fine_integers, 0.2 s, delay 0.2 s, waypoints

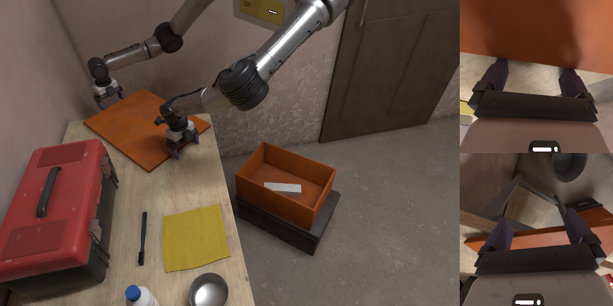R 547 -506 900, 0 -5 -100, -99 -16 1, 94. L 466 -11 898, -1 5 -100, -99 -16 0, 92. Base. Camera 795 719 1629, -42 -57 -71, -76 64 -6
54667,-50568,90017,23601,-20121,586,9394,46642,-1060,89762,-23651,20150,603,9239,0,0,0

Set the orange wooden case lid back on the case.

54452,-49035,93188,23871,-20199,230,9400,46510,-2739,93279,-23857,20205,164,9221,-33,21,-1
